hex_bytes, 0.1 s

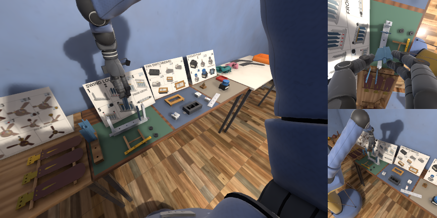R -229 322 496, -1 100 -1, 68 0 -74, 36, tips 0 -31 176, 15 33 179, -15 23 176. Base. Camera 589, 0 66 75, 100 0 0

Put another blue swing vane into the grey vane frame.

8297FD9158048048EADC1800800800800800800800800800800800800
